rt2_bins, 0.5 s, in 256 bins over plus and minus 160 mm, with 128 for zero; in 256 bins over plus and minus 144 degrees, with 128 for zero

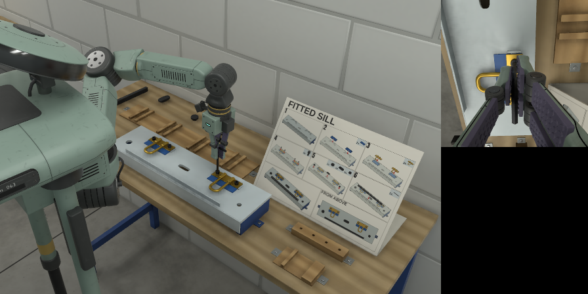R 589 -53 144, -1 6 -100, 100 9 0, 5. Base. Camera -156 -898 976, 54 60 -59, 75 -67 1

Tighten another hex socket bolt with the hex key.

0 129 127 128 128 128 114 255 128 128 128
